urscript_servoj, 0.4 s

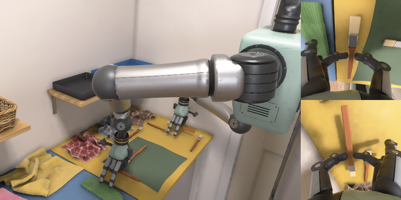R joints 7 -5 26 96 -32 -102 -79, 471 -331 830, 0 1 -100, 8 100 1, 12, tips 0 -17 128, 23 87 141, 0 13 130, -23 89 140. L joints 81 27 -121 89 -57 -8 -115, 499 179 831, 0 4 -100, 5 -100 -4, 12, tips 0 17 129, 23 -86 141, 0 -13 130, -23 -85 142. Torso joints 856. Base. Camera -24 854 1549, 47 -79 -41, -84 -54 8
servoj([0.1157, -0.0852, 0.4532, 1.6783, -0.5666, -1.7827, -1.3799]) # right
rq_move(231) # right
set_thumb([0.000, -0.017, 0.128]) # right
set_index([0.023, 0.087, 0.141]) # right
set_middle([0.000, 0.013, 0.130]) # right
set_ring([-0.023, 0.089, 0.140]) # right
servoj([1.4202, 0.4665, -2.1140, 1.5447, -0.9905, -0.1421, -2.0088]) # left
rq_move(230) # left
set_thumb([0.000, 0.017, 0.129]) # left
set_index([0.023, -0.086, 0.141]) # left
set_middle([0.000, -0.013, 0.130]) # left
set_ring([-0.023, -0.085, 0.142]) # left
set_torso([0.856])
set_base([0.000, 0.000, 0.0000])

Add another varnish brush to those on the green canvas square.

servoj([0.1128, -0.1104, 0.4035, 1.7265, -0.5437, -1.8282, -1.3211]) # right
rq_move(255) # right
set_thumb([0.000, -0.015, 0.127]) # right
set_index([0.023, 0.083, 0.143]) # right
set_middle([0.000, 0.009, 0.128]) # right
set_ring([-0.023, 0.092, 0.138]) # right
servoj([1.4446, 0.4818, -2.0959, 1.5746, -1.0229, -0.1341, -1.9634]) # left
rq_move(255) # left
set_thumb([0.000, 0.014, 0.127]) # left
set_index([0.023, -0.084, 0.142]) # left
set_middle([0.000, -0.009, 0.128]) # left
set_ring([-0.023, -0.082, 0.143]) # left
set_base([0.000, 0.000, 0.0002])
